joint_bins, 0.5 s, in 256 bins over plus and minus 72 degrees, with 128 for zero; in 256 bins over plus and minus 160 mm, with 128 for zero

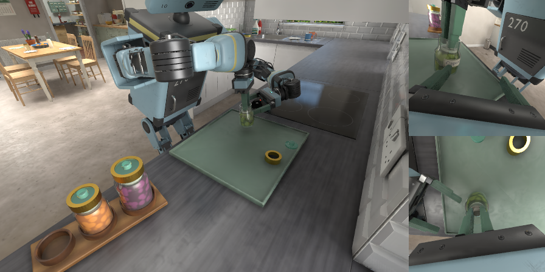R joints 123 18 -96 111 -89 81 78, 418 -8 1030, 15 5 -99, 26 -97 -1, 15. L joints 72 39 -60 92 -45 84 -84, 391 82 989, -58 -77 -27, -80 60 1, 110. Torso joints 458. Base. Camera 742 -659 1381, -53 63 -57, 78 63 -2

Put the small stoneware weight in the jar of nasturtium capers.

123 131 122 108 103 107 103 39 128 128 128 128 128 128 128 255 127 128 128 128
